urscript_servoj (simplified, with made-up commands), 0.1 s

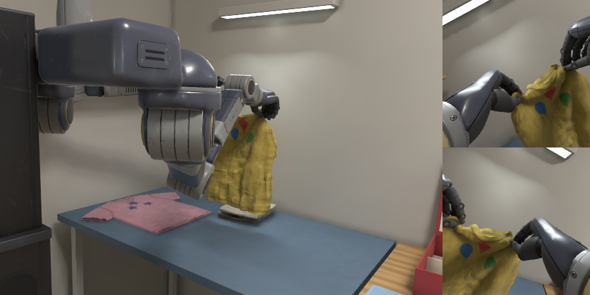R joints -36 66 22 71 -26 -57 16, 718 35 401, 58 27 -77, 81 -10 58, 0, tips 16 48 120, 16 62 126, 4 56 125, -13 52 122, -28 53 109. L joints 47 101 -87 76 69 -25 42, 720 187 402, 54 -28 -79, -80 11 -59, 0, tips 17 -45 122, 22 -59 127, 4 -55 126, -13 -50 121, -28 -52 110. Torso joints 581. Base. Camera -344 -623 484, 78 60 -16, 61 -79 4
right: servoj([-0.6330, 1.1484, 0.3852, 1.2311, -0.4534, -0.9870, 0.2756])
right: rq_move(255)
right: set_thumb([0.016, 0.048, 0.120])
right: set_index([0.016, 0.062, 0.126])
right: set_middle([0.004, 0.056, 0.125])
right: set_ring([-0.013, 0.052, 0.122])
right: set_little([-0.028, 0.053, 0.109])
left: servoj([0.8126, 1.7568, -1.5221, 1.3305, 1.2002, -0.4335, 0.7349])
left: rq_move(255)
left: set_thumb([0.017, -0.045, 0.122])
left: set_index([0.022, -0.059, 0.127])
left: set_middle([0.004, -0.055, 0.126])
left: set_ring([-0.013, -0.050, 0.121])
left: set_little([-0.028, -0.052, 0.110])
set_torso([0.581])
set_base([0.000, 0.000, 0.0000])

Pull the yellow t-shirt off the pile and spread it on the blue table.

right: set_thumb([0.020, 0.070, 0.108])
right: set_index([0.019, 0.037, 0.116])
right: set_middle([0.005, 0.047, 0.120])
left: servoj([0.8110, 1.7542, -1.5218, 1.3330, 1.1903, -0.4349, 0.7430])
left: set_thumb([0.017, -0.055, 0.118])
left: set_index([0.021, -0.047, 0.122])
left: set_middle([0.004, -0.050, 0.123])
